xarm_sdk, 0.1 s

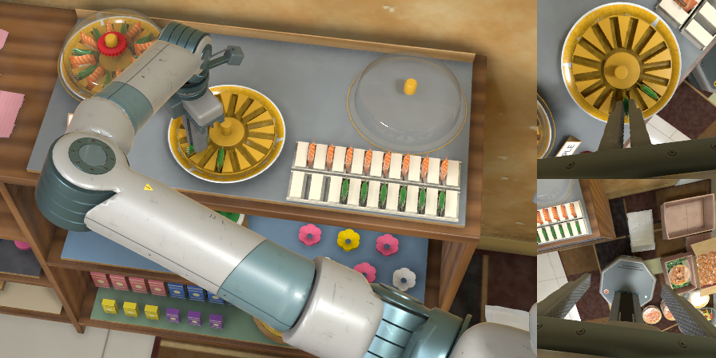R 357 65 1145, 0 0 -100, 0 -100 0, 128. L 340 702 893, 0 0 -100, -43 -90 0, 9. Base. Camera -352 167 2213, 44 25 -86, 47 -88 -1
right.set_servo_cartesian([356.6, 64.9, 1144.8, 179.9, 0.2, 0.0])
right.set_gripper_position(850)
left.set_servo_cartesian([339.6, 701.7, 893.2, -180.0, 0.1, -25.6])
left.set_gripper_position(62)
base.move(0.0, 0.0, 0.0)

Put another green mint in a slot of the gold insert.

right.set_servo_cartesian([356.3, 64.6, 1145.0, 179.9, 0.2, 0.0])
left.set_servo_cartesian([339.9, 701.4, 885.2, -179.9, 0.0, -25.6])
left.set_gripper_position(47)
